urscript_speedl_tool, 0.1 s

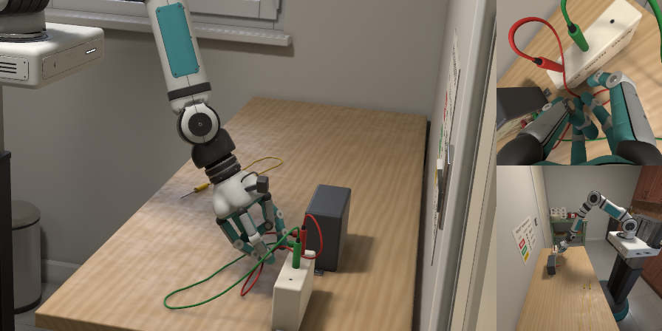R 73 582 1317, 54 82 -19, -77 57 28, 16, tips 0 28 100, 33 -11 147, 8 6 147, -7 6 147, -33 -11 147. Camera 658, 2 31 95, 100 -6 0

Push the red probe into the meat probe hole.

speedl(in_tool([0.028, 0.004, -0.002, 0.00, 0.00, 0.00]), a=5)
rq_move(253)
set_thumb([0.000, 0.000, 0.000])
set_index([0.000, 0.000, 0.000])
set_middle([0.000, 0.000, 0.000])
set_ring([0.000, 0.000, 0.000])
set_little([0.000, 0.000, 0.000])
